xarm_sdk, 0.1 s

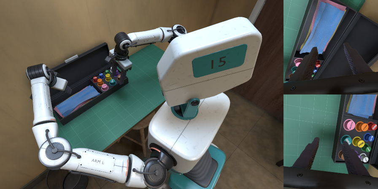R 497 -66 947, 20 9 -98, 97 -18 18, 58. L 647 186 983, 38 -27 -89, 87 43 24, 66. Base. Camera -23 369 1646, 38 -48 -79, -79 -61 -2
right.set_servo_cartesian([497.5, -65.8, 947.4, 169.4, -7.1, 80.6])
right.set_gripper_position(387)
left.set_servo_cartesian([647.2, 185.5, 982.6, 164.9, 23.1, 110.4])
left.set_gripper_position(438)
base.move(0.0, 0.0, 0.0)

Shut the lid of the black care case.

right.set_servo_cartesian([469.6, -92.9, 949.2, 169.8, -6.8, 80.6])
right.set_gripper_position(431)
left.set_servo_cartesian([651.1, 162.7, 1007.4, 165.4, 26.7, 117.1])
left.set_gripper_position(474)
base.move(0.0, -0.1, 0.0)
